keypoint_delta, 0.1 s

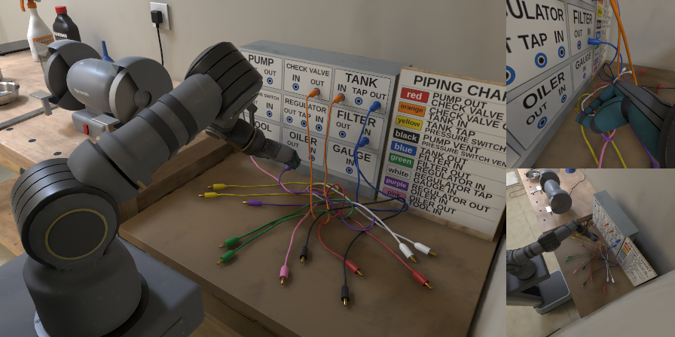R 91 488 845, 40 75 53, 80 0 -60, 1, tips 19 30 104, 13 48 105, 6 38 53. Base. Camera 550, 0 51 86, 100 1 0

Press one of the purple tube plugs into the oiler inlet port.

R519499493502501498495501504t497506498i501493498m500500499 B500500500
